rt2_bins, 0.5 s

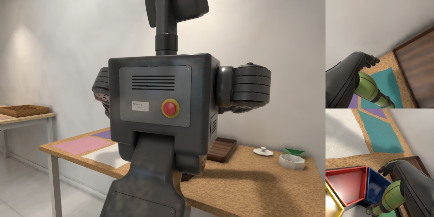R 336 142 45, 2 -2 -100, 84 54 0, 86, tips 15 -4 124, 23 98 125, 6 97 125, -10 41 64, -21 39 59. L 546 198 210, 0 0 -100, -100 0 0, 96, tips 15 12 123, 21 -106 124, 4 -106 125, -13 -107 122, -28 -104 102. Base. Camera -499 -218 386, 91 40 -14, 40 -91 1

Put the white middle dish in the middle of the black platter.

0 130 122 155 130 130 123 118 128 143 128 128 112 128 128 112 128 128 128 129 128 128 128 128 128 128 128 128 128 0 128 128 128 128 128 128 128 128 128 128 128 128 128 128 128 128 128 128
